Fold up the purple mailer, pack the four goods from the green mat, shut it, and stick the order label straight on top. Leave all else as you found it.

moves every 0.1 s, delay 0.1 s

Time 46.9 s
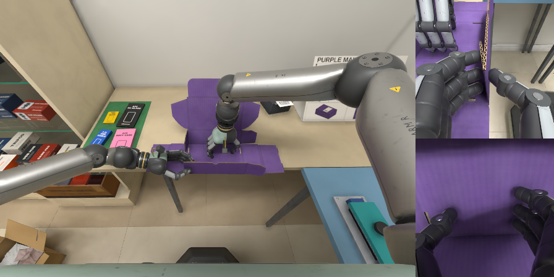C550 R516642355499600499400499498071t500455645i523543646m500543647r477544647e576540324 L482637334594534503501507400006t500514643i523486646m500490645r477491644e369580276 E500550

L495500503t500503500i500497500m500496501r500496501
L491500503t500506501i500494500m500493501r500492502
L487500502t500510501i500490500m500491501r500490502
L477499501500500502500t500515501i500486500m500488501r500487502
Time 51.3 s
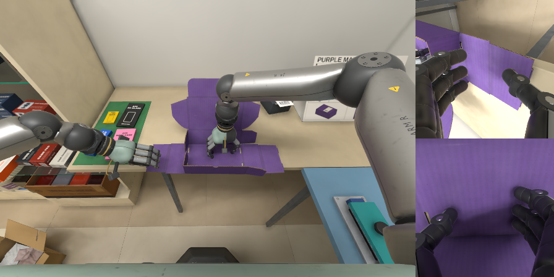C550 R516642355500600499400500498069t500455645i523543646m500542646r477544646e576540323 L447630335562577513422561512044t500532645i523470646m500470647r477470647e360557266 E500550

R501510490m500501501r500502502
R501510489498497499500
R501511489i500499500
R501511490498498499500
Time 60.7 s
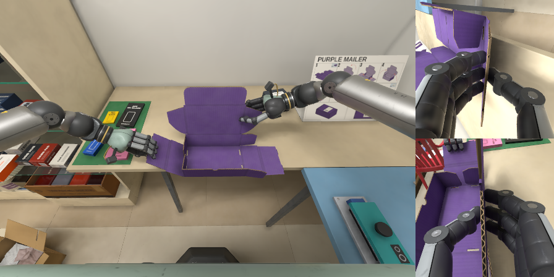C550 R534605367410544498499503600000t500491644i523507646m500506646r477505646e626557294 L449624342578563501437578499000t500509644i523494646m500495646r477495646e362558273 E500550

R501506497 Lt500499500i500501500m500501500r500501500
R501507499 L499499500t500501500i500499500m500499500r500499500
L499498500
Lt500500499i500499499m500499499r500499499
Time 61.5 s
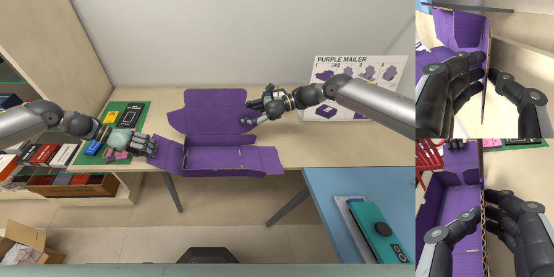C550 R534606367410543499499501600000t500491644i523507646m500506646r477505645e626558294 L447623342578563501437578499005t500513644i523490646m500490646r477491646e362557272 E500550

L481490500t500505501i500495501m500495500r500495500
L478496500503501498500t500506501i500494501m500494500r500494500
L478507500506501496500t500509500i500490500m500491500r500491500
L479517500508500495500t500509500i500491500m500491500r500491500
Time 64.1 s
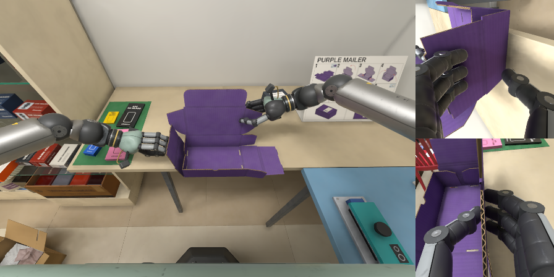C550 R534606367410543499499501600000t500491644i523507646m500506646r477505646e626558294 L463621342583555508445583511044t500532645i523470647m500470647r477469646e363561274 E500550

L537498499500498510500t500503500i500497500m500497500r500495500
L535504499500498516500e519496536
L527509499500497521500r500499500
L520512499500496524500t500499500i500499500m500501500r500502500
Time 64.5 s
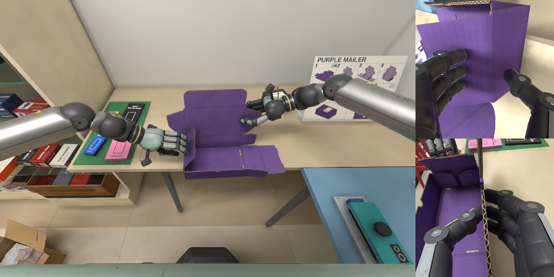C550 R534606367410543499499501600000t500491644i523506646m500506646r477506646e626558294 L477623342569571510428569509049t500534645i523469646m500467647r477465646e370559287 E500550

L513516499500496525500t500497500i500500501r500501500
L509520499500497524500t500493499i500503500m500504500r500503500
L505525498500497522500t500486497i500507499m500507499r500506499
L502527497500497520500t500490497i500506499m500505499r500505499
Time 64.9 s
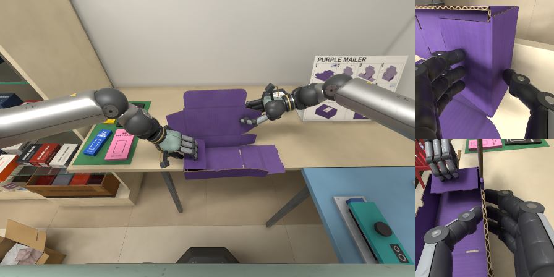C550 R534606367410543499499501600000t500491644i523506646m500506646r477506646e626558294 L480632342538591513408538505036t500526644i523470646m500472646r477470646e384556304 E500550

L499523497500497518500t500498500i500503500m500501500r500501500
L499517498500498515500t500503501
L499512499500498513500t500499501i500506500m500503500r500502500e528492519
L499508499499498513500t500497500r500503500e530484519
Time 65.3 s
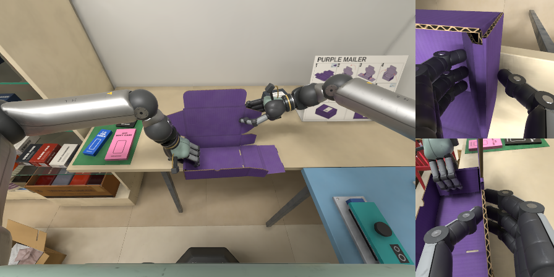C550 R534606367410543499499501600000t500491644i523506646m500506646r477506646e626558294 L480639341520597514402520502036t500526644i523470646m500472646r477470646e397555313 E500550

L499504500499498513500t500495499r500504500e533480519
L499502500499499511500t500494499i500506500m500504500r500504500e529482514
Lt500494498i500506499m500505499r500504499
Lt500494498i500507499m500505499r500504499
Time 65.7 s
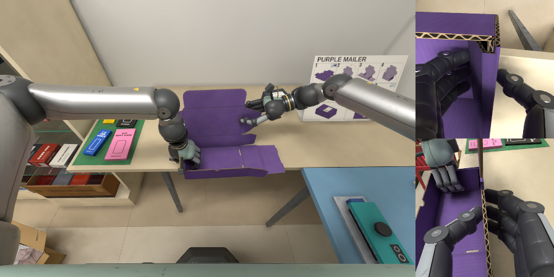C550 R533606367410543499499501600000t500491644i523506646m500506646r477506646e626558294 L479640341506599513400506500026t500521643i523475646m500477646r477475646e408548319 E500550

R499499499500500500500 L499500499t500493498i500507499m500505499r500505499
Li500508499m500505499
Lt500493498i500509499m500506499r500503500
Ri500486492m500486493 L499499499t500491498m500506499r500503500
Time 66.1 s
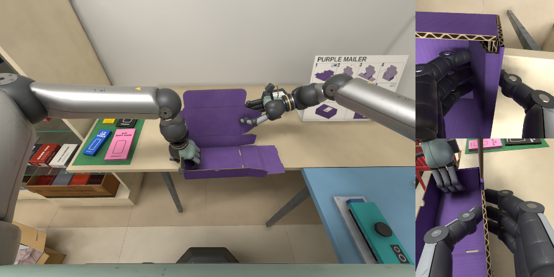C550 R533606367410543499499501600000t500491644i523506646m500506646r477506646e626558293 L480640341506599513400506500024t500520643i523477646m500478646r477479645e408548318 E500550

Lt500490497i500509498m500507499r500503500
Lt500488496i500510497r500504499
Lt500488495i500511497m500508498r500504499
R500503499 L499501499500500501500t500487495r500504499
R501507498499500499500 L497502498500500502500t500486495i500511497m500508498r500504499e506495502
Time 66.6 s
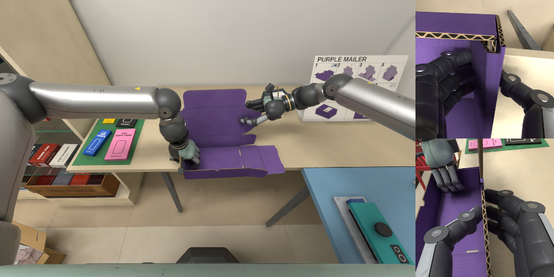C550 R533606367410543499499501600000t500491644i523506646m500506646r477506646e626558293 L479640341506599513400506500022t500519643i523478646m500479646r477481645e408548318 E500550

R501508497 L496503498500500505500t500485495i500512497m500509498r500505499e513489505
L495504499500499508500e520489507
L495505499500499509500t500485494i500514497m500511497r500506499e521491507
Ri500488495m500487494r500488495 L494505499500499508500t500484493i500514496r500507498e522493506
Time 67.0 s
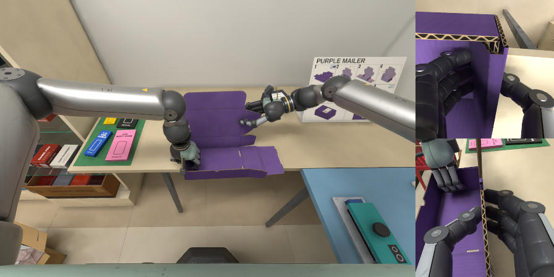C550 R533606367410543498499501600000t500491644i523506646m500506646r477506646e625558294 L479640342498599513400498499021t500518644i523477646m500479646r477481645e414543321 E500550

L493506499499500506500e515494504
L492506499499500503500t500482492i500515496m500512497r500507498e506494501
L491506499500500498500e491499497
L490506499500501492500t500481491r500508498e472505491
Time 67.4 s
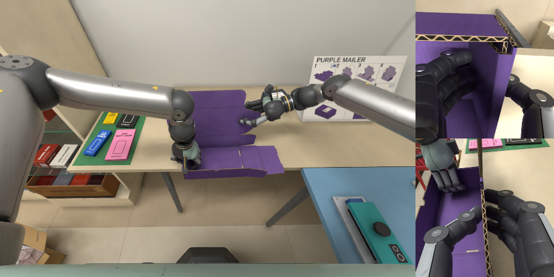C550 R533606367410543498499501600000t500491644i523507646m500506646r477506646e625558294 L479640342496599513400496499021t500518644i523477646m500479646r477481645e415540321 E500550

L490506499500502488500t500480490m500513496
L491505499500502487500i500516496m500514496r500510497
L493504499500502486500e461520481
L495503499500503486500t500487494i500515496m500513496r500510497
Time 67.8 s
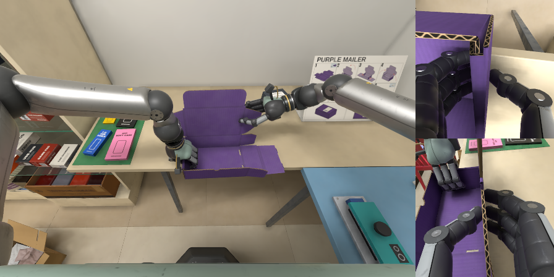C550 R534606367410543499499501600000t500491644i523507646m500506646r477506646e626558294 L478640342515598513401515501012t500511641i523480646m500481646r477482645e398545314 E500550

L496502499500502489500t500486494i500516496m500514496r500511497
hold
Li500513496m500511496
Lt500488495i500513495m500512496r500508498
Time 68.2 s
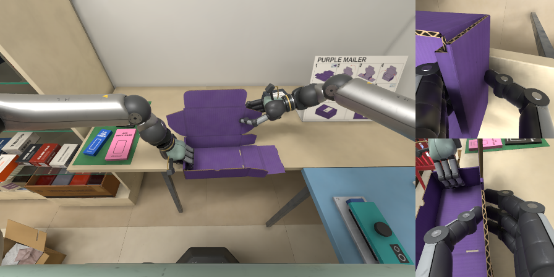C550 R534606367410543499499501600000t500491644i523507646m500506646r477506646e626558294 L477641341528595512404528503003t500508640i523486645m500486645r477487644e392548310 E500550

Li500513495
hold
Lt500487495i500514495m500512496r500509497
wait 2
L501502498499499506500
L502504496499497513500
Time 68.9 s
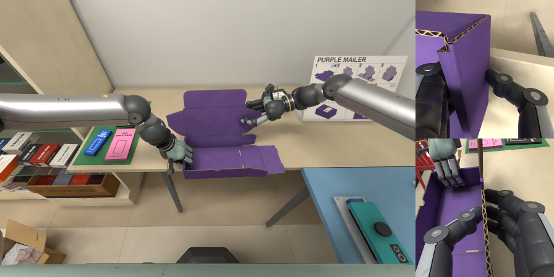C550 R534606367410543499499501600000t500491644i523507646m500506646r477506646e626558294 L477641342527596513404527502003t500508641i523486646m500487646r477487645e394547311 E500550

L503505494499496517500
L504506492499495518500t500488494i500512495m500511495
L503506492500496514500t500495497i500505498m500505498r500504498e539491517
L501505494t500499500i500499501m500499501r500500501e522493508
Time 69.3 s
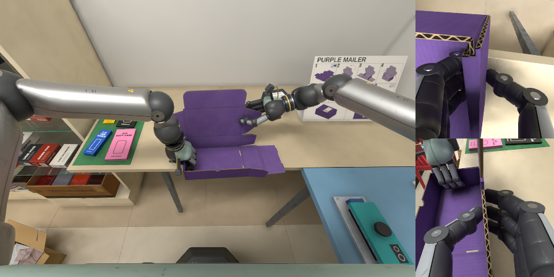C550 R534606367410543498499501600000t500491644i523507646m500506646r477506646e626558294 L478641340503599513400504496003t500509642i523487645m500488645r477488644e410542320 E500550

L498504496499500502500t500499500r500499501e508493502
L498502498t500500499i500499500m500499500r500498500e505494501
L499495499499501500500i500499500m500499500e499491499
L499488499498501498500t500500499
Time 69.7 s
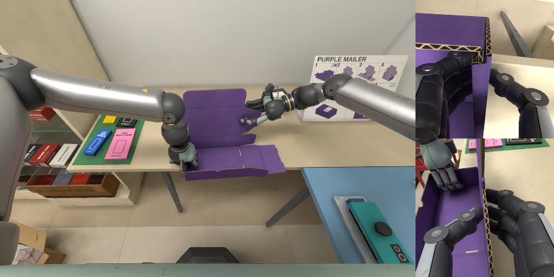C550 R534606367410544498499501600000t500491644i523507646m500506646r477506646e626558294 L478641339500599513400501495007t500510642i523484646m500485646r477485645e412539320 E500550

L499483499498500497500
L499480500498500497500m500501499
L499485500498500497500
Li500501499
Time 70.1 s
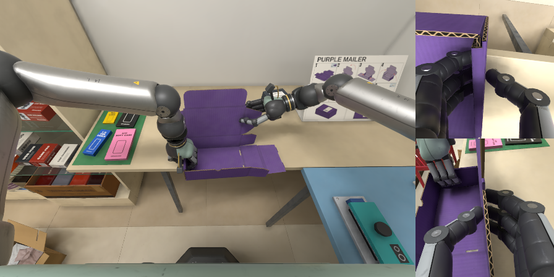C550 R534606367410543498499501600000t500491644i523507646m500506646r477506646e626558294 L478634339504599510400505496008t500510641i523483646m500484646r477485645e408535318 E500550

hold
Lt500507504i500500499m500499500r500497502
Lt500504504i500499501r500496502
Lt500502504m500499501
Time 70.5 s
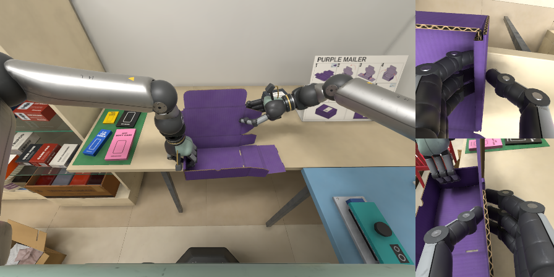C550 R534606367410543498499501600000t500491644i523507646m500506646r477506646e626558294 L478633339505599509400505496011t500512643i523483646m500484646r477483646e408535318 E500550

Lt500498501i500499500m500499500
Lt500496500i500499500m500499500
Lt500495500
Lt500495500
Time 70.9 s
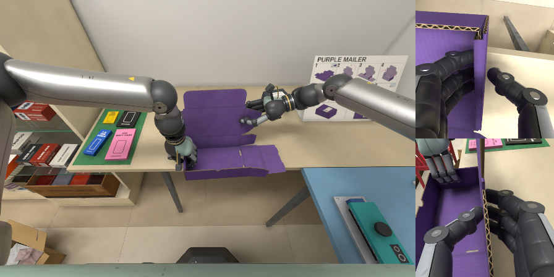C550 R534606367410543498499501600000t500491644i523507646m500506646r477506646e626558294 L478633339505599509400505496011t500511645i523482646m500482646r477481647e408535318 E500550

Lt500495500
Lt500494497i500504499m500503499r500504499
Lt500486492i500509497m500508498r500509497
Lt500478486i500514495m500513496r500514495
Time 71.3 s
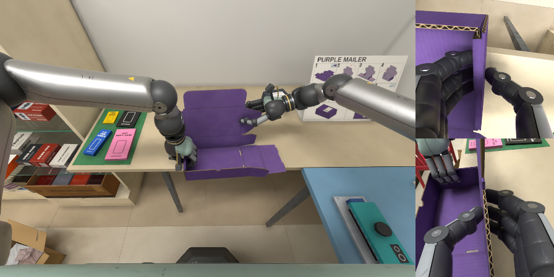C550 R534606367410543498499501600000t500491644i523507646m500506646r477506646e626558294 L477633339505599509400505496005t500507644i523483646m500484646r477484646e408535318 E500550

L501501500500500501500t500478486
L501504500500500503500t500479487i500513496m500512496r500511496
L501506500500500503500r500511496
L501507500500500503500
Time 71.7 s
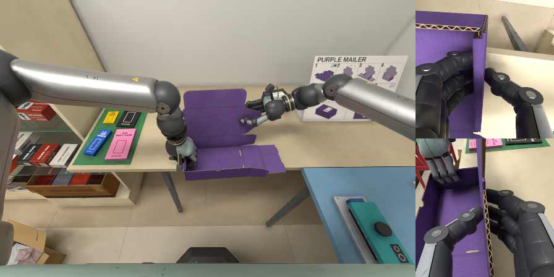C550 R534606367410543498499501600000t500491644i523507646m500506646r477505646e626558294 L478634339502600509400503495003t500506643i523484646m500485646r477485645e410535319 E500550

L500508500500500503500
hold
hold
L500505498t500486493i500508498m500507498r500507498
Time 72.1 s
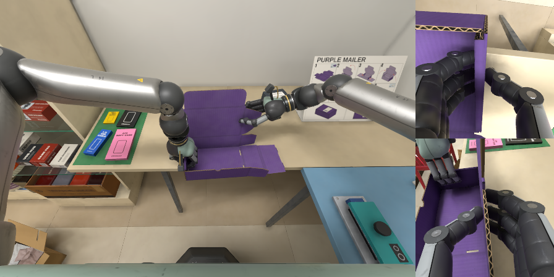C550 R534606367410543498499501600000t500491644i523507646m500506646r477505646e626558295 L478634340500600509400501495003t500506643i523484646m500485645r477486645e412535320 E500550

L501502497t500497499i500502500m500502500r500502500
L501498496500500500500t500501500i500499500m500499500r500499500
L501492495500500497500
L499478496501500490500i500499500m500499500r500499500
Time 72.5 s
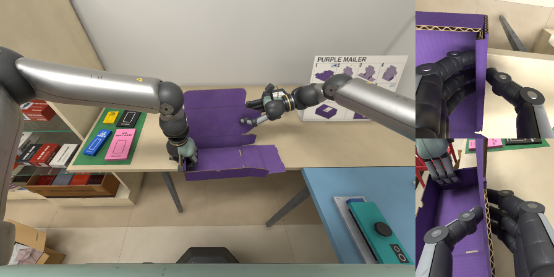C550 R534606367410543498499501600000t500491644i523507646m500506646r477505646e626558294 L478633338502600509400503495007t500509644i523483646m500484646r477484646e410535318 E500550

L500466498501500485500t500500499i500499500m500499500r500499500
L511470502498500490500t500503499i500497500m500496500r500496500e489490492
Rt500517491i500490496m500490496r500491496 L527482507495500499500t500511500i500493500m500492500r500492500e527487510
R502506500499498500500t500506498i500497499m500496499r500497499 L539499513493500507500t500517501i500489500m500489501r500488501e561486522
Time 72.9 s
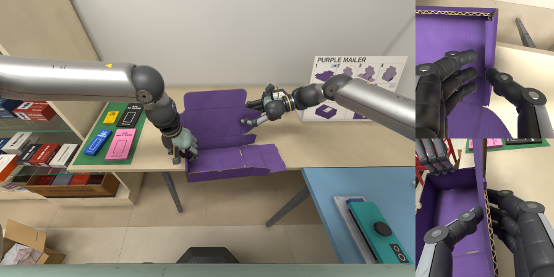C550 R534606367410544499499501600000t500491644i523507646m500506646r477506646e627558294 L484621340515599507401515495014t500512644i523480646m500480646r477481645e407530316 E500550

R501505500498496500500t500499500i500501500m500501500r500501500 L541514517493499512500t500518501i500488500m500487501r500486501e577490523
R500503499498496499500 L531528521496499510500t500517501i500487500m500487500r500486501e566503517
R500500499499497499500i500501500 L519539521499500506500t500515500i500487500m500487500r500487500
R500497499t500500499m500501500r500501500 L507537516501500503500t500514500i500488500m500487500r500487500
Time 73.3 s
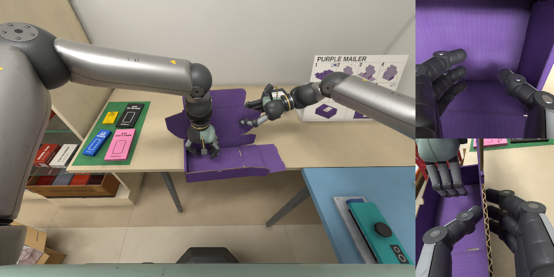C550 R534607367410544493494503600001t500489644i523508647m500508647r477507647e623556296 L497632347501600499400501493048t500531645i523465646m500465647r477465647e432531323 E500550

R501497498500499500500 L501530510t500513500i500488500m500488500r500488500
R513497498t500496499i500504499m500504499r500504499 L499521505500500499500t500510500
R526498500t500490500i500509499m500509499r500510499 L499514502499500499500i500496500m500496500r500496500
R536498502t500487501i500512500m500512500r500513500 L499510501498500500500t500504500i500499500m500499500r500499500
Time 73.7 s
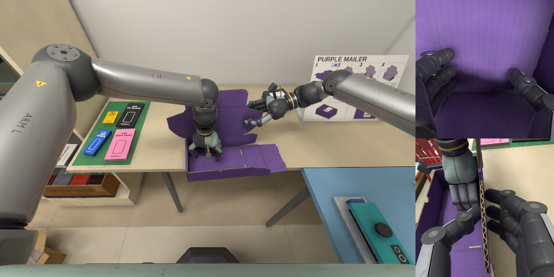C550 R540606367410544492493503600007t500486644i523511646m500511646r477511646e625555295 L498642351501600499400501493069t500543645i523455646m500455646r477455646e437538324 E500550

R541501503t500486501i500513501m500514501r500514501 L499511500498500500500t500503500i500501500m500500501r500500501
R541506503502500499500t500487501i500513501m500513501r500513501 Lt500503500m500499500
R537514502505500497500t500489500i500511500m500511500r500510500 L498511500
R531526500510500495500t500494500 Lr500498501
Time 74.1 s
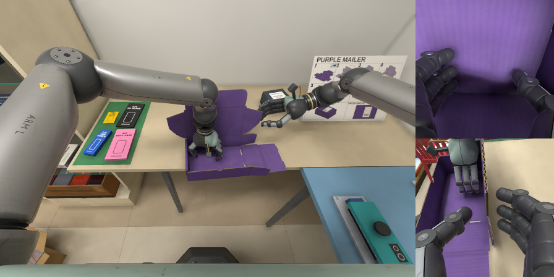C550 R558609369411545494493500600037t500471645i523526647m500526647r477527647e626552294 L498642352501600498400501493070t500545644i523456646m500457646r477457646e437539325 E500550

R524537500513500494500e507505491 Lt500502501i500501500r500497501
R512541509511500494500e497509502 Lm500497501
R500539520506501495500e485512516 Li500502500r500496501
R490537530502501496500
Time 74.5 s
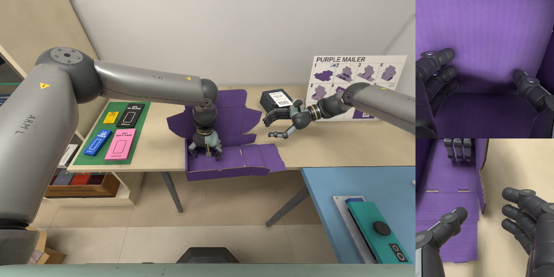C550 R564626373415552502493485599044t500469645i523530646m500530647r477530646e624556296 L498642352501600498400501493070t500545645i523456646m500457646r477457646e437539326 E500550

R486533533499501496500 Lm500496501r500495501
R489520521 Lr500495501
R495507507 Lr500494501
R500500500 Lt500502501m500496500
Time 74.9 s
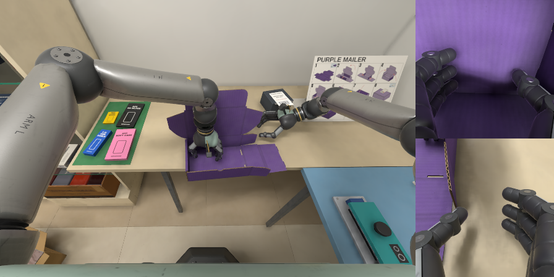C550 R561635381417555502493486599044t500469645i523530646m500530647r477530646e614560305 L498642352501600498400501493070t500544645i523457646m500456647r477457646e437538325 E500550

Lr500494501
Lm500495500
Lt500502501r500493501
R498500501
R499500502
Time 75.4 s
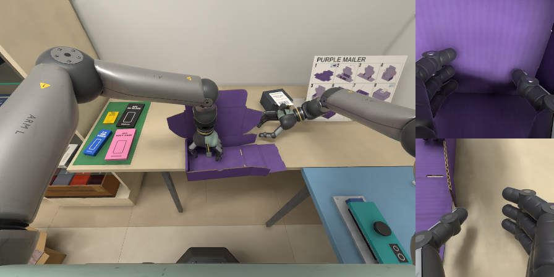C550 R561635382417555502493486599044t500469645i523530646m500530647r477530646e614560305 L498642352501600498400501493073t500544645i523457646m500454646r477457646e437539325 E500550

R499501502 Lm500498501r500492501
hold
R499500500 Lt500503501m500499501
Lr500492501
R492500500500499502500 Lm500500501r500491501
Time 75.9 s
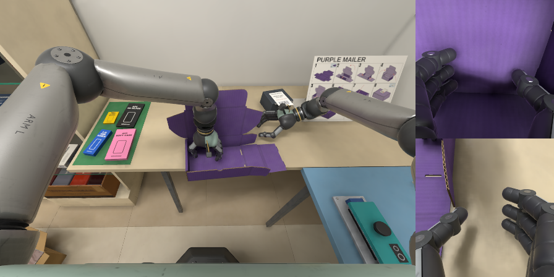C550 R561635382417555502493486599044t500469645i523530646m500530647r477530646e614560306 L498642352501600498400501493073t500544645i523457646m500453647r477456646e437538325 E500550

R477500501500497506500
R469500497499497507500 Lm500501500
R474501487497498506500 Lt500502500m500499500r500496501
R484501477496499504500 Lt500501500m500503500r500500501
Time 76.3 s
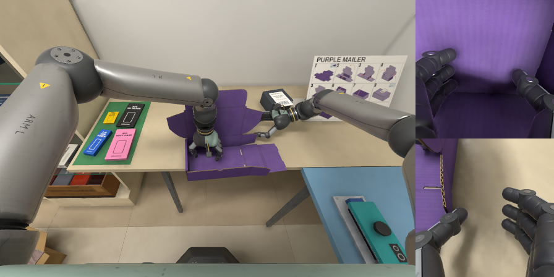C550 R551635381413549498491487599044t500469645i523530646m500530647r477530646e612564306 L498642352501600498400501493073t500544645i523457646m500453647r477455647e438538325 E500550

R489501473495500503500 Lt500497500i500501500m500501500r500501500
R487500473496500504500 Lt500493500i500503500m500503500r500503500
R483501474497499506500 Lr500503500
R478501479498499507500t500502500i500497500m500497500r500497500
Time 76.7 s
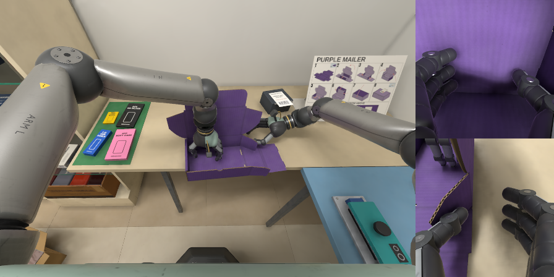C550 R546636369410543495491492599042t500470644i523530646m500530647r477530646e619568299 L498642352501600498400501493073t500545645i523459646m500454647r477456646e437539325 E500550

R473502486499499507500i500499500m500499500r500499500 Lt500495500i500501500
R473503493499500507500t500507498i500496499m500496499r500496499 Lt500496500i500499500m500502500r500502500
R478504498499500506500t500516495i500491498m500491498r500491498 Lt500497500
R485504501499500504500t500525491i500486497m500486497r500487497 Lt500498500m500501500
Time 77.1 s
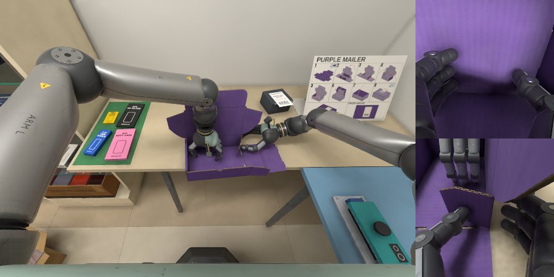C550 R535637364406533493491493599036t500474644i523528646m500528646r477527646e618575298 L498642352501600498400501493073t500545645i523459646m500454646r477456646e437539325 E500550

R493502503t500516495i500491498m500491498r500491498
R497500503t500509498i500494499m500494499r500494499 Lr500502501
R498499503t500502501i500497500m500497500r500497500 Lt500499501
Rt500503501i500497501m500497501r500497501
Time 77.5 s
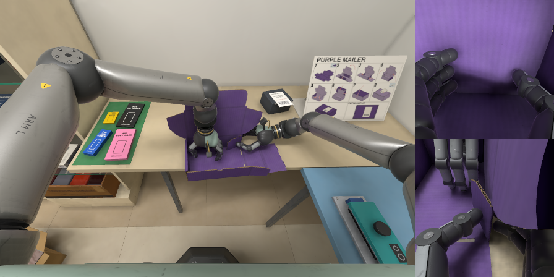C550 R532637365405531493491493599010t500489639i523517644m500517644r477516644e617576298 L498642352501600498400501493073t500545644i523459646m500454646r477456646e437539325 E500550

R498499502t500504500i500497500m500497500r500497500 Lr500501501
Rt500505499i500497500m500497500r500497500
R498500501t500507498i500496499m500496499r500496499 Lt500499500i500498500
Rt500508497i500495499m500495499r500495499
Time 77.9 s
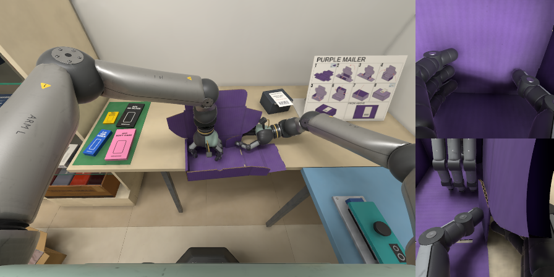C550 R532637365405531493491493599005t500491640i523514644m500513644r477513644e616576299 L498642352501600498400500493073t500545645i523459646m500454646r477456646e437539325 E500550

Rt500509497i500494499m500495499r500495499
Rt500509496i500493498m500495499r500495499
Rt500510496i500492498m500494499
Rt500509496i500493498m500495499
R499500499t500504499i500498500m500499500r500499500
R499500498t500500499i500501500m500501500r500501500
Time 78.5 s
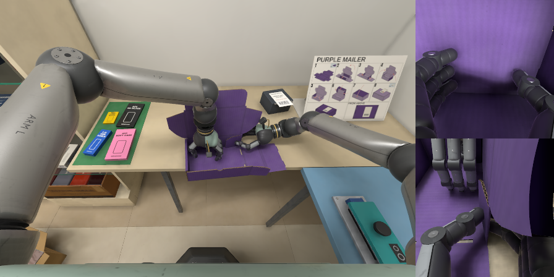C550 R532637365405531493491493599002t500492641i523513645m500511645r477509644e617576298 L498642352501600498400501493073t500545644i523459646m500454646r477456646e437539325 E500550

R500500498t500499500r500501500
R500501497i500501499m500501499r500501499
R500501497t500499500i500501499m500501499r500501499
R501500497i500499499m500500499
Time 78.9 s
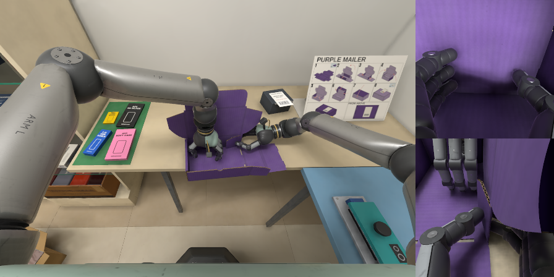C550 R533637364405531493491493599006t500490641i523516645m500514645r477512644e617576298 L498642352501600498400501493073t500545644i523458646m500454646r477456646e437539325 E500550

R503500497t500496500i500502500m500502500r500503500
R506501497t500495501i500501500r500501500
R511501497t500491501i500504500m500504500r500505500e504495498
R517500498t500491502i500502500m500503500r500504501e505492498
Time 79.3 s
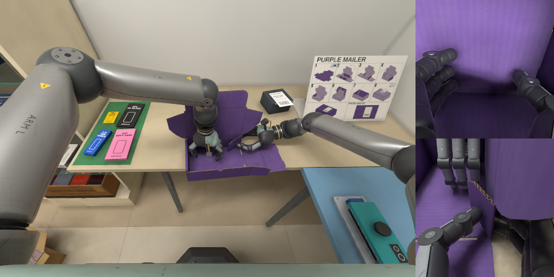C550 R534637363405531493491493599014t500486642i523520646m500518645r477516645e619575297 L498642352501600498400501493073t500545644i523458646m500454646r477456646e437539325 E500550

R528498500499500496500t500487502i500505500m500506500r500508501
R537497502498500491500t500493502i500504500m500505500
R540496496498501488500t500493502i500507500m500507501r500507501
R537497485498501488500t500492502i500508501m500508501r500507501
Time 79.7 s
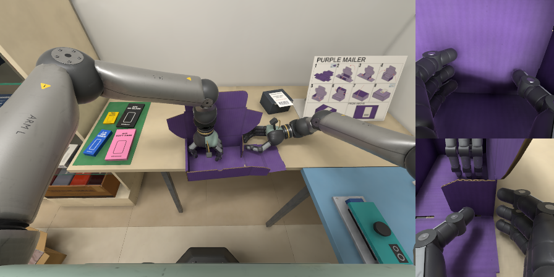C550 R548637364408539493491496599031t500476644i523525646m500524646r477524646e623567295 L498642352501600498400501493073t500545644i523458646m500454646r477456646e437539325 E500550

R530499468500500491500t500490501i500508501m500508501r500509501
R522500455i500504500
R519501448502500498500i500502500r500504500
R517500448502500499500
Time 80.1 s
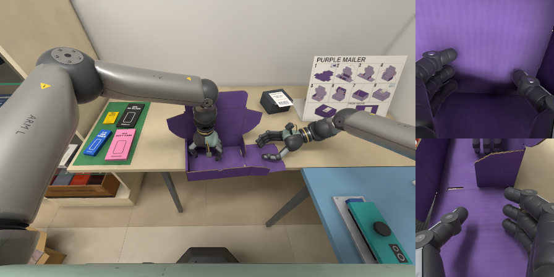C550 R560637348413548494491496600047t500467645i523533647m500532647r477532647e635562279 L498642352501600498400501493073t500545644i523458646m500454646r477456646e437539325 E500550

R516500448502499499500
R513501449502499499500
R503502452501499501500
R490503459500499503500
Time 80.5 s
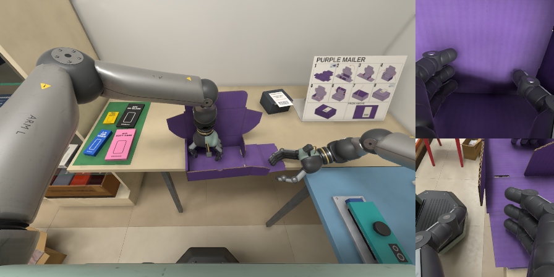C550 R567637325413550496491493599049t500466645i523533647m500533647r477533647e643559259 L498642352501600498400501493073t500545644i523458646m500454646r477456646e437539326 E500550

R476502476499499506500
R467501494499499508500e497505508
R471500510499499507500e494506519
R480499521499500504500
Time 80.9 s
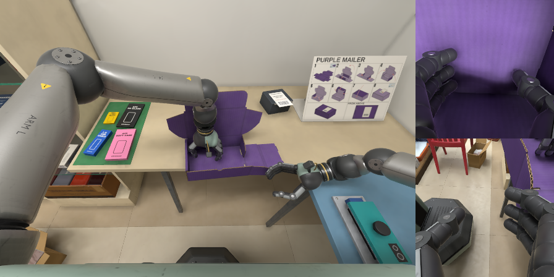C550 R556638317409542494490493599049t500466645i523533647m500533647r477533647e643560261 L498642352501600498400501493073t500545644i523458646m500454646r477456646e437539326 E500550

R488498525499500502500
R491498524500500502500t500501500i500499500m500499500
R488498522500500502500r500499500
R485499519500500503500i500499500m500498500
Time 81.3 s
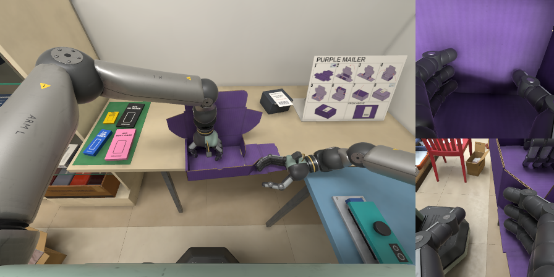C550 R551637327408538494490493599049t500466645i523529646m500532647r477533647e639563269 L498642352501600498400501493073t500545644i523458646m500454646r477456646e437539326 E500550

R481499515500500503500t500502500i500501501m500499500
R476499511500500502500t500507499i500499501m500497500r500497500
R473499505t500515497i500495500m500493499r500492499
R474500499t500519495i500491498m500490498r500490498
